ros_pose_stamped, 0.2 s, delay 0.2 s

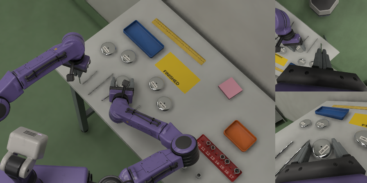R 588 -260 868, 87 -2 -50, -3 -100 0, 70. L 529 -90 1054, 0 0 -100, 28 96 0, 5. Camera -252 -291 2643, 41 -2 -91, 4 -100 4
right_pose: {position: {x: 0.5875, y: -0.2603, z: 0.8683}, orientation: {x: 0.865, y: -0.012, z: 0.502, w: 0.007}}
right_gripper: {position: 0.0696}
left_pose: {position: {x: 0.5295, y: -0.0899, z: 1.0542}, orientation: {x: 0.144, y: 0.990, z: -0.001, w: 0.001}}
left_gripper: {position: 0.0048}

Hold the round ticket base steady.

right_pose: {position: {x: 0.5869, y: -0.2586, z: 0.8941}, orientation: {x: 0.864, y: -0.012, z: 0.503, w: 0.007}}
right_gripper: {position: 0.0595}
left_pose: {position: {x: 0.5295, y: -0.0891, z: 1.0539}, orientation: {x: 0.035, y: 0.999, z: -0.001, w: 0.001}}
left_gripper: {position: 0.0000}
